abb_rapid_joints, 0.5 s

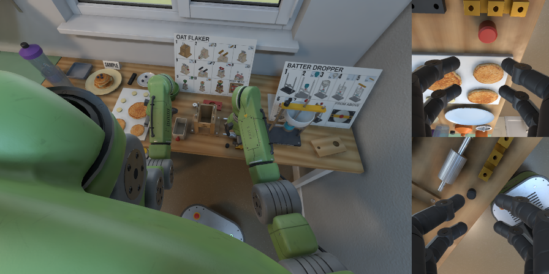R joints -36 7 49 46 134 128 -66, 477 86 872, 0 0 -100, -56 -83 0, 32, tips 19 -24 147, 18 24 147, -18 24 147, -18 -24 146. L joints 28 4 13 96 105 137 112, 394 470 856, -12 35 -93, -94 -34 0, 46, tips 18 31 146, 18 -31 146, -18 -31 146, -18 31 146. Torso joints 739. Base. Head 27 62. Camera 91 31 1566, 42 21 -88, 46 -89 0
T_ROB_R: MoveAbsJ [-35.6,6.9,49.4,46.0,134.2,127.9,-65.7], vmax, fine, tool0;
T_ROB_R: g_MoveTo 32.5;
T_ROB_R: Set_thumb [18.8,-24.5,146.8];
T_ROB_R: Set_index [18.4,24.0,146.6];
T_ROB_R: Set_middle [-18.4,23.9,147.0];
T_ROB_R: Set_ring [-18.4,-24.5,146.4];
T_ROB_L: MoveAbsJ [27.9,3.5,13.0,96.2,104.9,137.5,111.7], vmax, fine, tool0;
T_ROB_L: g_MoveTo 45.6;
T_ROB_L: Set_thumb [18.4,30.8,146.5];
T_ROB_L: Set_index [18.4,-30.8,146.5];
T_ROB_L: Set_middle [-18.4,-30.8,146.3];
T_ROB_L: Set_ring [-18.4,31.3,146.4];
Set_torso [738.8];
Set_base [0.0,0.0,0.0];
Set_head [27.2,62.0];

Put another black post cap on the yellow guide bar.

T_ROB_R: MoveAbsJ [-39.9,13.0,36.2,44.2,142.2,114.5,-52.8], vmax, fine, tool0;
T_ROB_R: g_MoveTo 32.6;
T_ROB_R: Set_thumb [18.9,-25.1,147.2];
T_ROB_R: Set_index [18.4,24.6,147.3];
T_ROB_R: Set_middle [-18.4,24.0,147.0];
T_ROB_R: Set_ring [-18.4,-24.0,147.2];
T_ROB_L: g_MoveTo 45.4;
T_ROB_L: Set_thumb [18.4,30.6,146.5];
T_ROB_L: Set_index [18.4,-30.9,146.4];
T_ROB_L: Set_middle [-18.4,-30.9,146.2];
T_ROB_L: Set_ring [-18.4,31.4,146.4];
Set_base [-0.1,0.0,0.0];
